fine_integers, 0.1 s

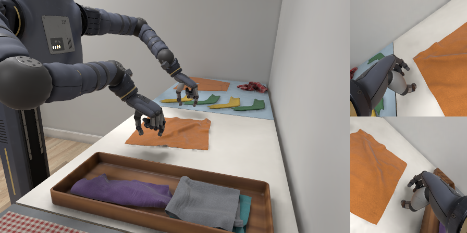R 447 -25 67, 1 7 -100, 98 18 2, 29, tips 15 17 124, 15 77 126, 6 44 75, -10 40 66, -21 39 59. L 484 328 67, 3 -7 -100, -99 -11 -2, 28, tips 15 -17 124, 15 -77 125, 7 -44 74, -9 -40 66, -21 -39 60. Base. Camera 725 -741 401, -25 91 -34, 96 28 4
44690,-2505,6673,-19899,-23826,-954,2871,1515,1662,12440,1547,7693,12555,608,4372,7461,-983,4004,6604,-2144,3891,5928,48404,32824,6714,23138,-20763,1059,2847,1499,-1684,12393,1504,-7707,12535,662,-4355,7399,-947,-3985,6598,-2127,-3858,5968,0,0,0

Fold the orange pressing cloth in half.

47655,-2167,6260,-20067,-23597,-881,3087,1518,1519,12440,1547,7852,12555,605,4372,7471,-984,3993,6579,-2097,3908,5904,46310,32903,6297,23412,-20463,1065,3045,1499,-1522,12393,1506,-7718,12535,658,-4353,7335,-951,-3980,6592,-2108,-3855,5974,5,0,3
